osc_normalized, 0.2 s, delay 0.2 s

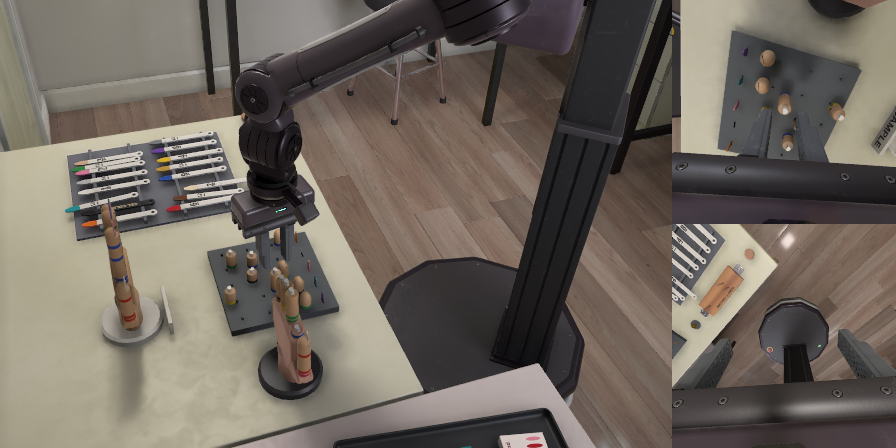R 442 36 1144, 0 0 -100, 0 -100 0, 110. L 278 537 865, -1 0 -100, 62 78 -1, 24. Base. Camera -82 1253 1626, 26 -71 -66, -93 -37 3

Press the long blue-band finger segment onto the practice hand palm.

[0.000, 0.000, 0.000, 0.000, 0.000, 0.000, -1.00, 0.000, 0.007, -0.107, 0.000, 0.005, 0.006, 0.56, 0.000, 0.000, 0.000]
